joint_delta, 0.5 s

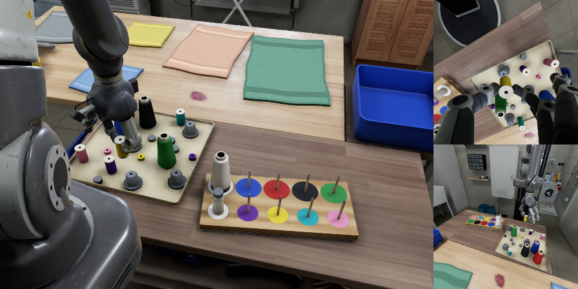R joints -27 34 -5 127 10 21 -66, 451 173 988, 2 5 -100, 37 93 5, 23, tips 0 -24 175, 30 98 175, 0 22 177, -30 99 175. Torso joints 935. Base. Camera -98 -311 1620, 68 28 -68, 39 -92 0

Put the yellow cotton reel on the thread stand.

R671449503531459532380485t500511496i500498501m500483494r500496501 B500500500
